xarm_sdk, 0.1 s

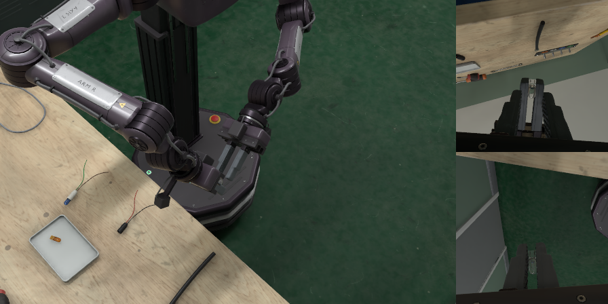R 451 -354 128, 26 42 -87, -93 -12 -34, 9. L 442 -318 144, 24 -90 -37, 94 11 34, 24. Camera 854 -784 1142, -37 42 -83, 72 69 3
right.set_servo_cartesian([451.2, -353.9, 128.5, -158.7, 21.4, -74.7])
right.set_gripper_position(68)
left.set_servo_cartesian([441.6, -317.7, 143.7, 137.6, 60.2, 58.6])
left.set_gripper_position(184)

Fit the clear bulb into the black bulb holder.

right.set_servo_cartesian([451.7, -353.7, 128.2, -158.6, 21.4, -74.7])
right.set_gripper_position(46)
left.set_servo_cartesian([442.5, -319.7, 142.7, 137.6, 60.2, 58.6])
